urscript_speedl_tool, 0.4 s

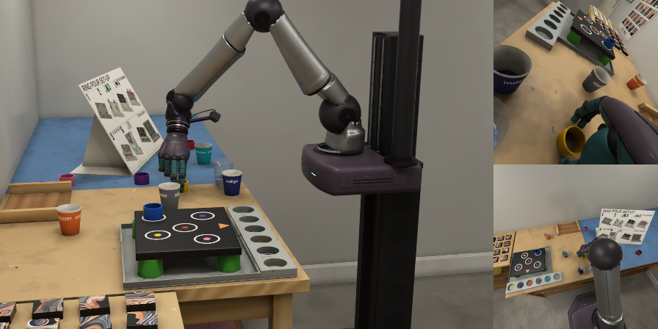R -176 538 1835, 1 100 0, -7 0 -100, 53, tips 15 13 124, 23 82 126, 6 81 125, -10 40 66, -21 39 60. Base. Camera 1399, 0 25 97, 100 -1 0

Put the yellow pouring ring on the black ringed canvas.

speedl(in_tool([0.001, 0.000, 0.000, 0.00, 0.00, 0.00]), a=5)
rq_move(112)
set_thumb([0.000, -0.014, 0.000])
set_index([0.000, -0.004, 0.000])
set_middle([-0.001, 0.005, 0.000])
set_ring([-0.001, 0.000, 0.005])
set_little([0.000, -0.003, 0.002])
set_base([0.000, 0.000, 0.000])
